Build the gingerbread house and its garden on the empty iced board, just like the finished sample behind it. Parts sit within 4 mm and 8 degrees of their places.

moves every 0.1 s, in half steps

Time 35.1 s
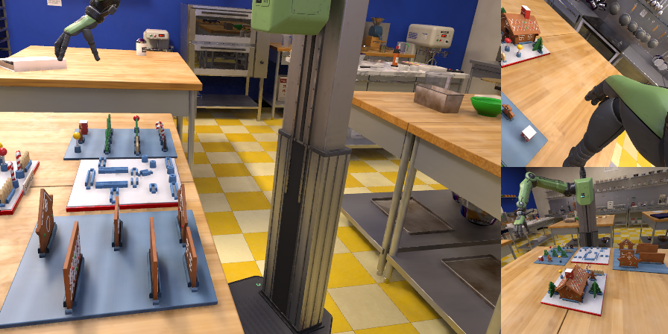C522 R357557610500600500413500451096t515488623i521606624m504606625r487607622e427458639

hold
B495500500
B482500500
B469500500
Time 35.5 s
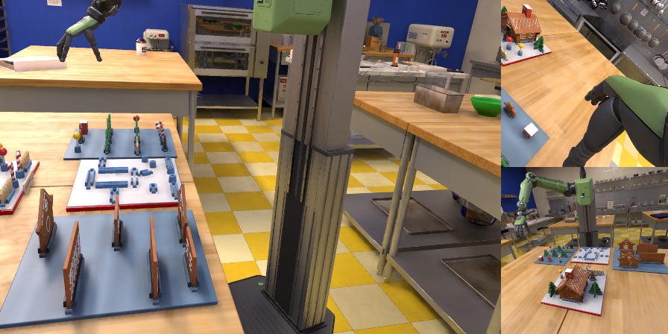C522 R360558611500600500413501451096t515488623i521606624m504606625r487607622e430458640

B464500500
B472500500
B487500500
hold
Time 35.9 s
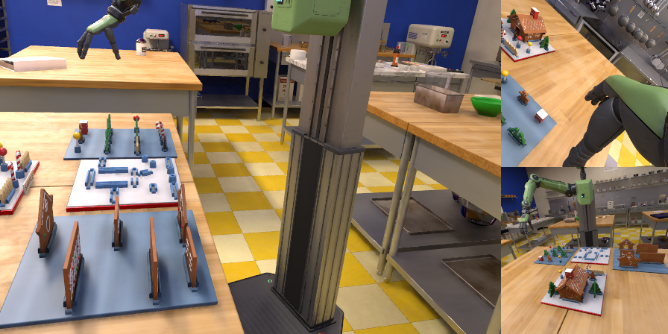C522 R372556618499600499413499451096t515488623i521606624m504606625r487607622e440458646

hold
hold
hold
hold
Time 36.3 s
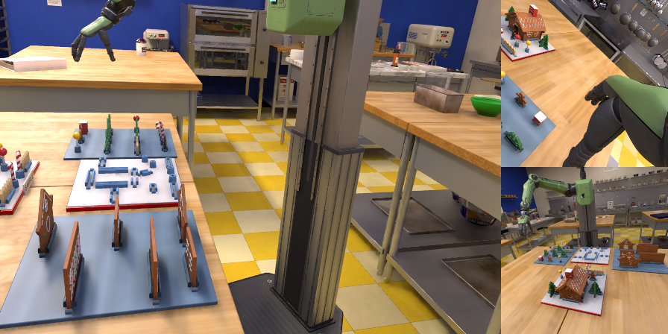C522 R369557617500600500413500451096t515488623i521606624m504606625r487607622e439458646

hold
hold
hold
hold
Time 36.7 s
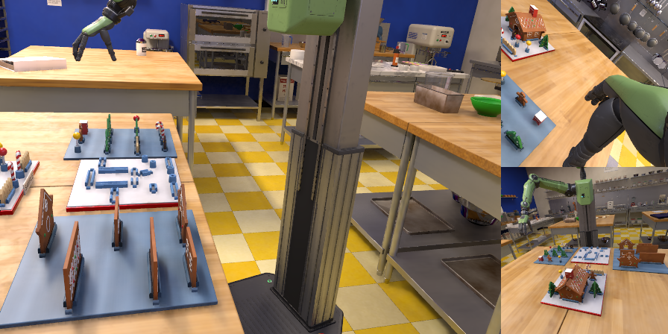C522 R369557617500600500413500451096t515488623i521606624m504606625r487607622e439458646

hold
Rr500498500
Ri501500500m501500500r500475500
Ri502500500m502500500r501445484
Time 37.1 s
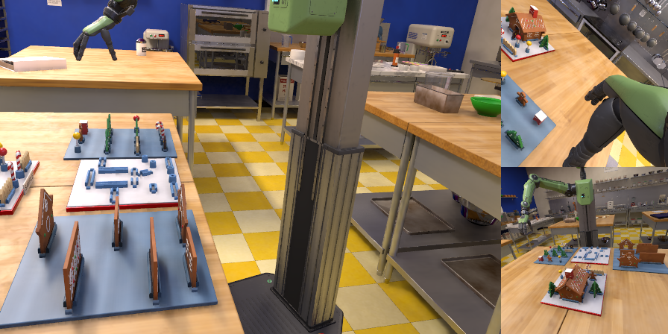C522 R370557617500600500413500451096t515488623i522605624m504606625r487591622e439458646

Ri502500500r502441459
Rr503462446
Rr502489464
Rr501498484
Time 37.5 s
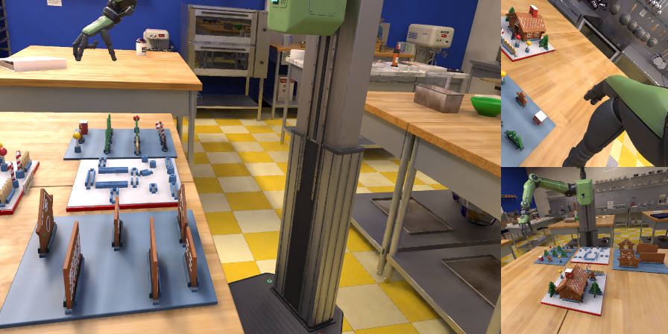C522 R370557617500600500413500451096t515488623i523606624m506606625r490541570e439458646

Rr500500495
R502500500t500505501i501492501m500495500r500499497
R513502507495500503500t500512501i500485501m500488500
R528502512490500508500i500486501m500488500
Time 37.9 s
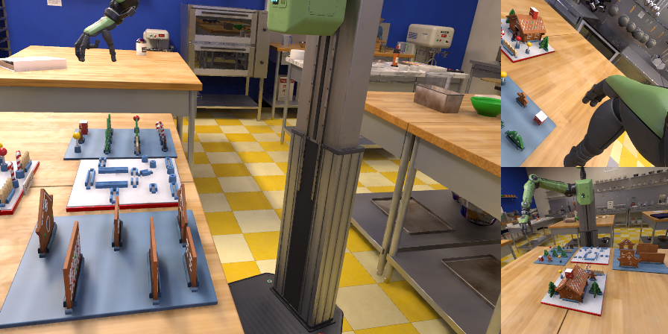C522 R371557617498600498413497451085t515496624i523594626m506598625r490540566e440458648

R542506516485500515500t500513500i500489500m500488500
R550510516480502520500t500513500i500489500m500488500
R547516507479504524500t500514500i500489500m501488500
R539520497482506527500t500513500i500489500m501488500
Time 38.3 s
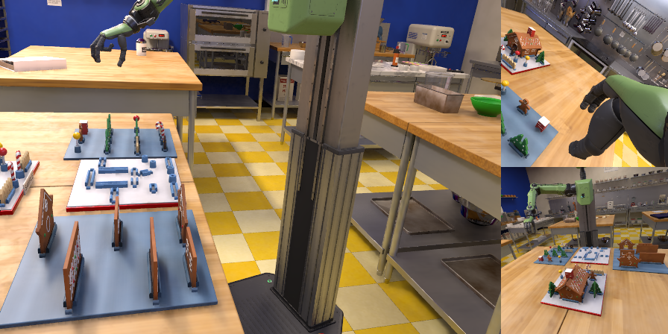C522 R380560620482597484414477455055t515512624i523580626m506583625r490540566e454471668

R529522487484508528500t500504500i500495500m500494500
R520524480487512526500t500503500i500497500m500495500
R513526474489516524500t500503500i500499500m500496500
R506530469491516523500t500505499i500496499m500497499
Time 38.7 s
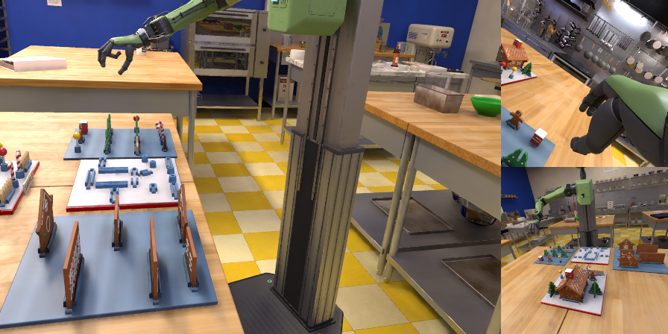C522 R383565615462590478416457466044t515517624i523576626m507576625r490540566e472500678

R499532461492518519500t501517497i499490498m500491498r500500497
R489534453495520515500t500504500i500497500m500497500r499500500
R477538442498520510500t500497501i501503501m500501501r500500501
R466544434499520504500i501506501
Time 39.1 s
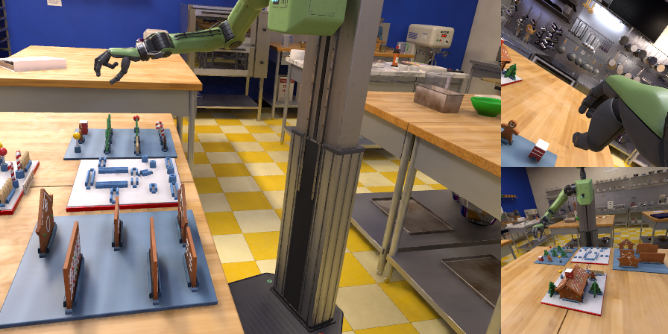C522 R380572605450585482417448480036t515522624i524573625m506573625r490540566e482533666

R458548424501520496500
R453550419502516488500t500498500
R458550412506512481500
R465546410507508475500
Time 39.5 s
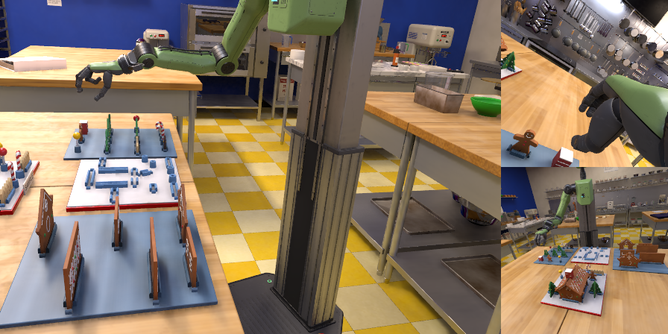C522 R371583587458590490410457488041t515519624i524575625m506575625r490540566e478553635

R477540408507502473500
R488536404506498471500
R501530400506494469500
R509522400507490467500
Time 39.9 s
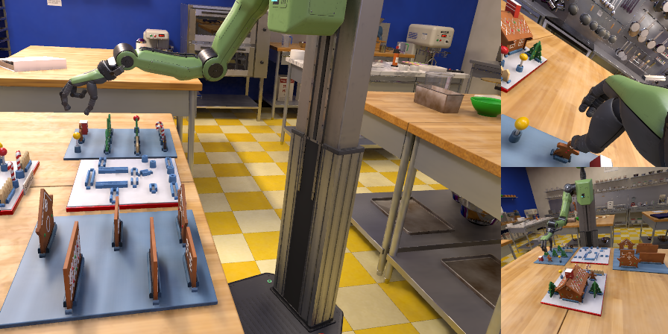C522 R369591566480598494403479485041t515519624i524575625m506575625r490540566e469555609

R519514404508488469500
R522506410505486473500
R521502433504488478500
R517500456503492486500
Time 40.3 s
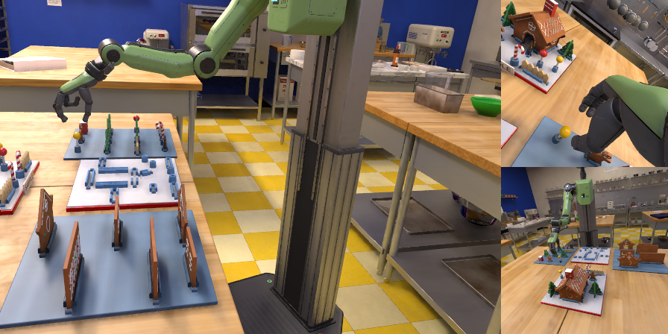C522 R374592550499600497403498475041t515519624i524575625m506575625r490540566e463550593

R508500479502496492500
hold
R500498498
hold
R500502500
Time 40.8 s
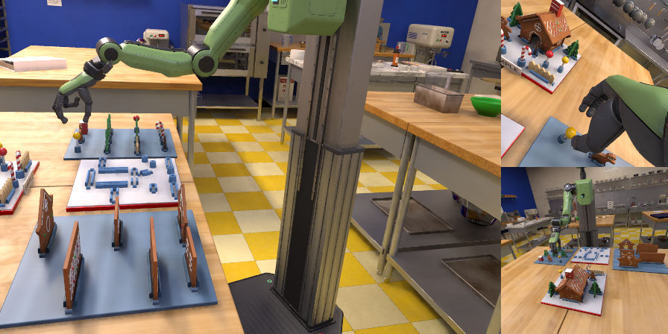C522 R375592548501600498403501474041t515519624i524575625m506575625r490540566e463549591

R500510500e502512500
R500522500e502524500
R500526500e502528500
R500518500e502520500
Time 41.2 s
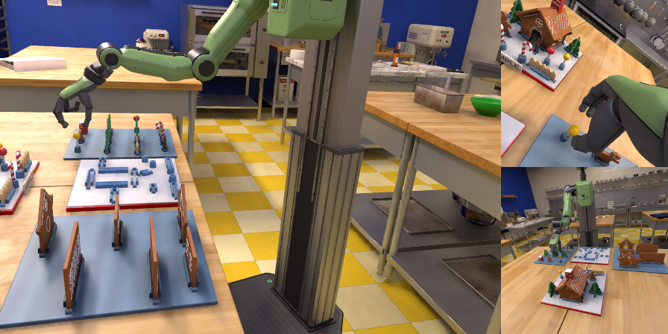C522 R375596548501600498403501474041t515519624i524575625m506575625r490540566e463553591

hold
hold
hold
hold
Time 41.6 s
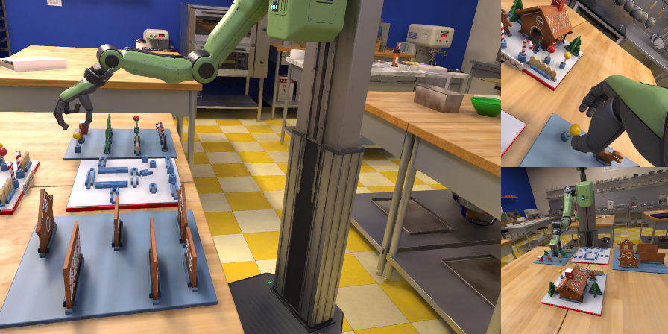C522 R375597548501600498403501474041t515519624i524575625m506575625r490540566e463554591

hold
R500518502500498502500
R500534502502496502500
R500538502
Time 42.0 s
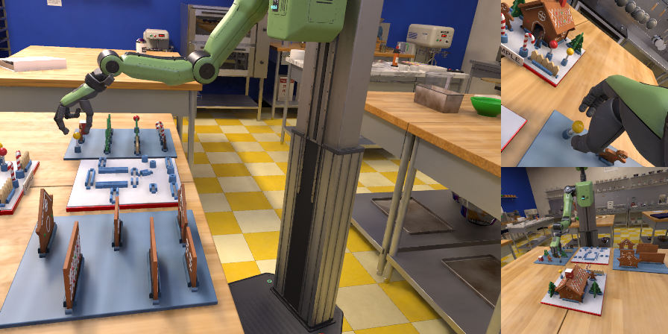C522 R375602549500600499404500473041t515519624i524575625m506575625r490540566e463555591

R500530500
R500518498
hold
hold
hold
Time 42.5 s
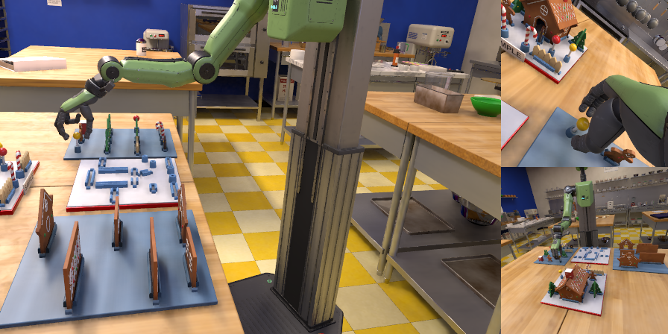C522 R375605548500600498404500473041t515519624i524575625m506575625r490540566e463555591

Rt500505500i500495500m500495500
hold
Rt500505500i500495500m500495500
Rt500504500i500495500m500495500
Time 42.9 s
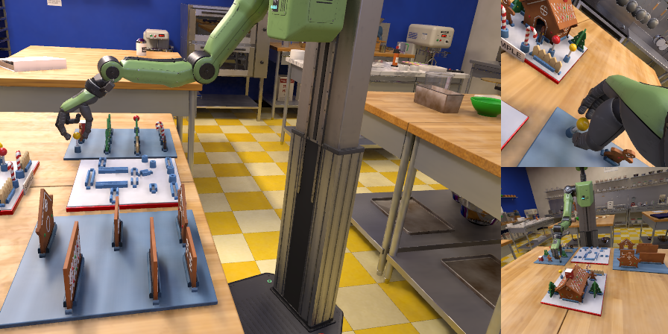C522 R375605548500600498404500473031t515524624i524570625m506570625r490540566e463555591

Rt500503500i500495500m500495500
Rt500503500i500495500m500495500
Rt500504500i500495500m500495500
Rt500504500i500495500m500495500
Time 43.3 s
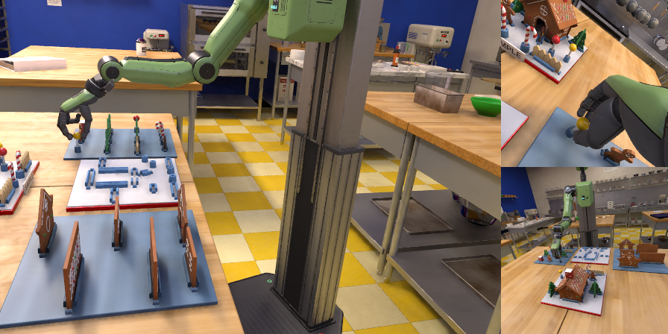C522 R375605548500600498404500473020t515528624i524563626m506563626r490540566e463555591

Rt500504500i500494500m500494500
Rt500504500i500494500m500494500
Rt500499500i500494500m500500499
Rt500504499i499498499m500498499
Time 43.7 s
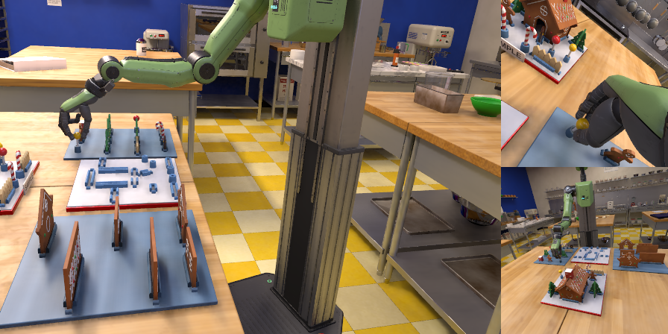C522 R375605548500600498404500473017t515527625i524558626m506560626r490540566e463555591

Rt500510498i499498499m500496498r500500498
Rt501514496i499497498m499494498r500500497
R500492500t501510497m499495498
R500480500r500500497
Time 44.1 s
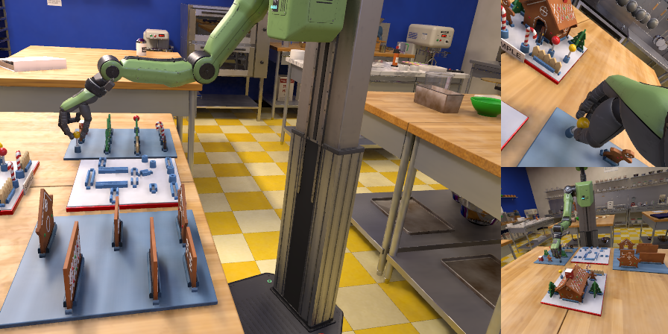C522 R375604549500600498404500473014t515530624i524559625m506560626r490540564e463555591

R500470500r500500497
R502466500r500500497
R510460502500502500500t500510498i499495499r500500497
R527456507m500494498r500500497
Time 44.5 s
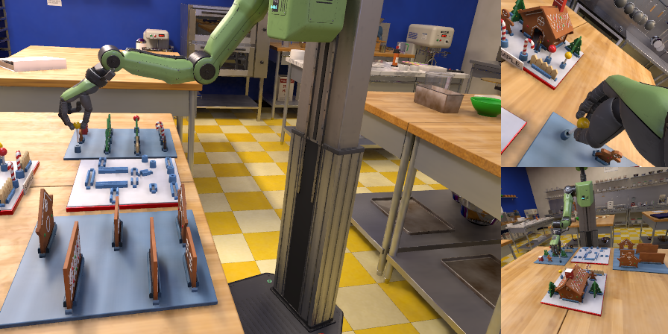C522 R376596549500600498404500473014t515530624i524559626m506560626r490540560e464555591

R548450515
R567442521502498500500t501511497i499495498r500501498
R579444524t501512496i499494497m500493497
R583456524t501513496r500501499
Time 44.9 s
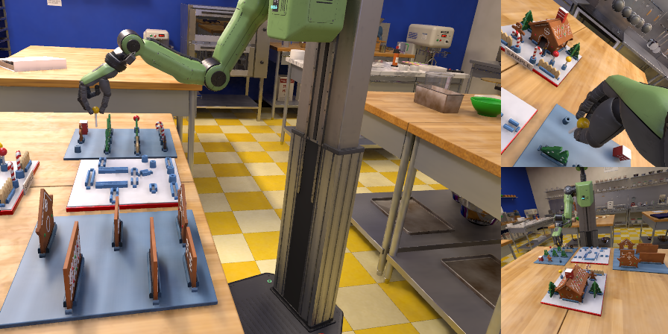C522 R391584554499600499404499473014t515530624i524558625m506560626r490541557e472561597

R585480525500496498500r500501499
R591508526500494498500
R597528527500494498500
R596536529500492498500i498495499r499501499
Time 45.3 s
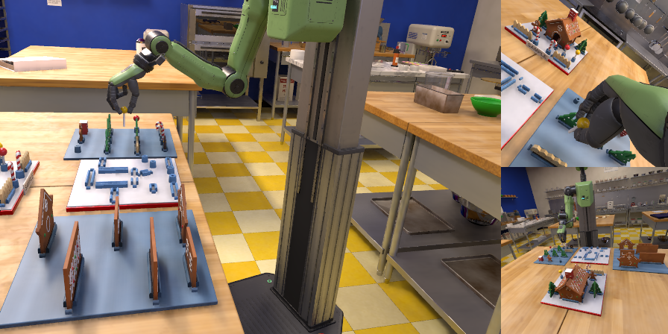C522 R411587559500600499405499469014t515530624i524558625m506559626r490542556e487567604

R585534525
R562526516500496500500
R537514509500496500500
R516508503
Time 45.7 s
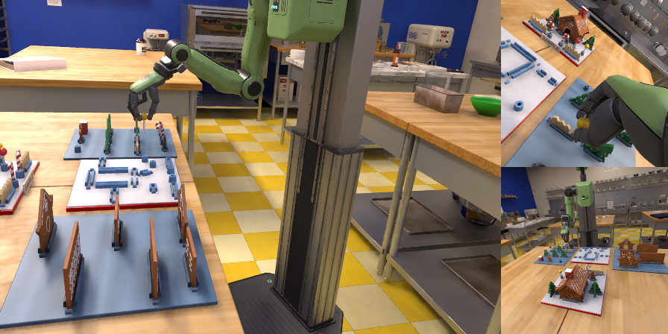C522 R422591563500600499406499466014t515530624i523559625m506559626r489543556e501570611

R502502498500500498500
hold
hold
B500500505
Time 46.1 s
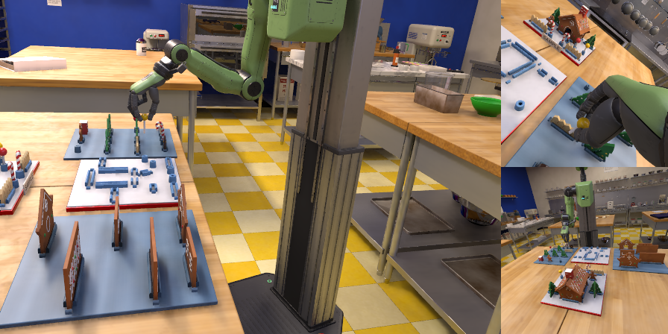C522 R422591563500600499406500466014t515530624i523559625m506559626r489543556e501570611

B500500519
B500500537
B500500552
R499500496 B500500558
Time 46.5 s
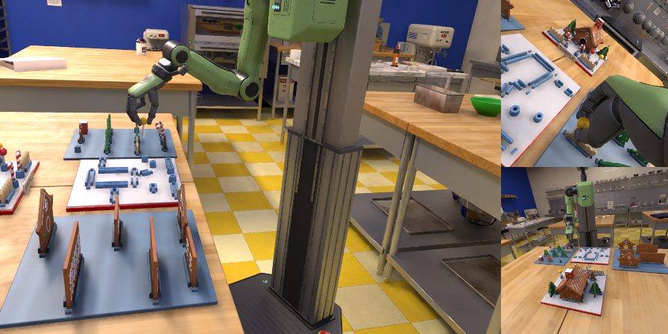C522 R425591548501600499411500455014t515530624i523559625m506559626r489543556e498570606

B500500554
B500500542
R502500502 B500500524
hold
